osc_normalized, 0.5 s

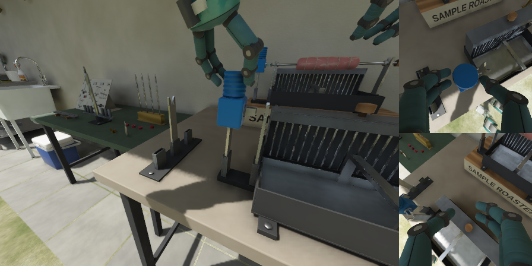R 520 -325 1123, 54 18 -82, 32 -95 0, 37, tips 0 -28 145, 12 27 147, -12 26 146. L 483 -62 1046, 31 -45 -84, -83 -56 -1, 52, tips 0 35 146, 12 -34 147, -12 -34 146. Base. Head 0 24. Camera 200 0 1056, 91 0 -41, 0 -100 0

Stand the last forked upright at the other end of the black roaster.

[0.000, 0.000, 0.000, 0.000, 0.000, 0.000, 0.42, 0.000, 0.000, 0.000, 0.000, 0.000, 0.000, 0.000, 0.000, 0.000, 0.295, 0.395, 0.180, -0.012, -0.018, 0.378, 0.30, 0.000, -0.015, -0.007, 0.000, 0.012, -0.007, 0.000, 0.015, 0.000, 0.000, 0.000, 0.000, 0.000, 0.000]
